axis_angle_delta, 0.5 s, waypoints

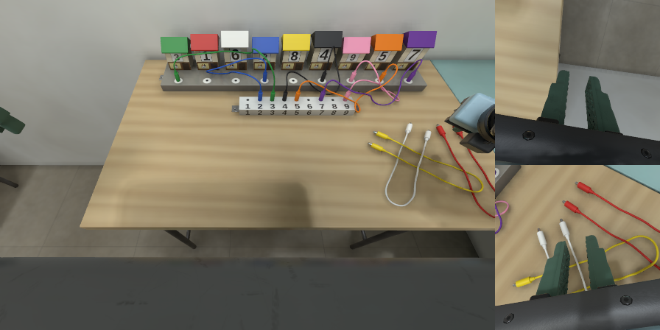R 481 -443 113, 49 -47 -74, -69 -73 1, 20. L 435 391 183, 8 -1 -100, 8 100 0, 20. Base. Head 0 60. Camera 213 0 441, 50 0 -87, 0 -100 0

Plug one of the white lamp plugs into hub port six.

right position: 0.5 -0.3 -3.2; rotation: -0.31 -0.40 0.86 14.0
left position: 0.0 0.0 0.0
base: 0.0 0.0 0.0
head: -0.2 -0.1
